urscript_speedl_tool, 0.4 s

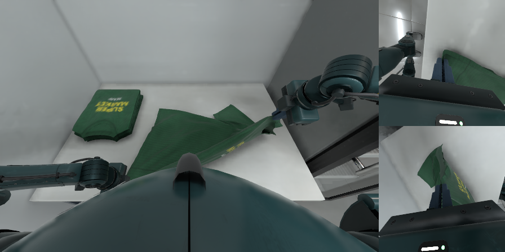R 289 346 314, 0 93 38, 0 38 -93, 4. L -250 580 155, 1 99 11, 0 -11 99, 3. Base. Head 0 52. Camera 1413, 0 79 61, 100 0 0

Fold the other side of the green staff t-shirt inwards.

speedl(in_tool([0.000, 0.000, 0.000, 0.00, 0.00, 0.00]), a=5) # right
rq_move(240) # right
speedl(in_tool([-0.001, 0.001, -0.001, 0.00, 0.00, 0.00]), a=5) # left
rq_move(197) # left
set_base([0.000, 0.000, 0.000])
set_head([0.00, 0.00])
